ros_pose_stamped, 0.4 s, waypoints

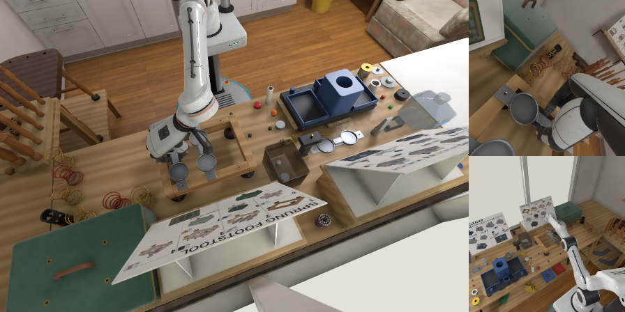R 737 -338 117, -17 1 -99, -3 -100 -1, 12, tips 22 43 176, 22 90 178, 9 64 89, -14 60 80, -31 59 73. Base. Camera 1149 -249 798, -44 15 -89, 36 93 -2
pose: {position: {x: 0.7372, y: -0.3378, z: 0.1167}, orientation: {x: -0.996, y: 0.013, z: 0.083, w: 0.004}}
gripper: {position: 0.0123}
thumb: {thumb_x: 0.0218, thumb_y: 0.0431, thumb_z: 0.1761}
index: {index_x: 0.0215, index_y: 0.0898, index_z: 0.1780}
middle: {middle_x: 0.0092, middle_y: 0.0636, middle_z: 0.0892}
ring: {ring_x: -0.0145, ring_y: 0.0604, ring_z: 0.0799}
little: {little_x: -0.0313, little_y: 0.0593, little_z: 0.0725}
base: {forward: 0.0000, left: 0.0000, turn_left: 0.000}

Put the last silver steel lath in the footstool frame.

pose: {position: {x: 0.7371, y: -0.3373, z: 0.1169}, orientation: {x: -0.996, y: 0.017, z: 0.082, w: 0.005}}
gripper: {position: 0.0260}
thumb: {thumb_x: 0.0218, thumb_y: 0.0333, thumb_z: 0.1763}
index: {index_x: 0.0216, index_y: 0.0993, index_z: 0.1776}
middle: {middle_x: 0.0092, middle_y: 0.0612, middle_z: 0.1035}
ring: {ring_x: -0.0145, ring_y: 0.0584, ring_z: 0.0879}
little: {little_x: -0.0303, little_y: 0.0557, little_z: 0.0825}
